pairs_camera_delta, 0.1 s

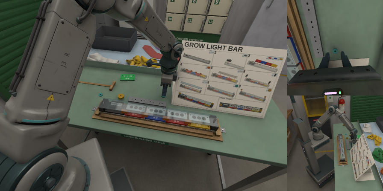R 106 -25 689, -2 71 70, 19 -69 70, 36. Base. Camera 509, 1 -71 -71

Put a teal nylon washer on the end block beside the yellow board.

position x=+0 y=+1 z=+1 rotation rx=+0.1 ry=+0.0 rz=+0.0 | base forward=+0 left=+0 turn_left=+0.0
